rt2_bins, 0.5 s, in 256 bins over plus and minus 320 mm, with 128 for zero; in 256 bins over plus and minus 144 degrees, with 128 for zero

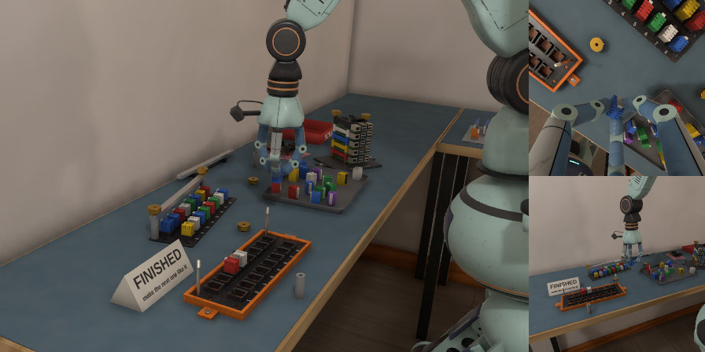R 388 156 111, 1 0 -100, 29 -96 0, 17, tips 0 -16 146, 14 8 147, -15 8 147. Base. Camera -42 1105 465, 41 -85 -34, -89 -45 5

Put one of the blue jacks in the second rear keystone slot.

0 120 181 128 128 128 121 250 128 128 128 128 128 128 128 128 128 128 128 128
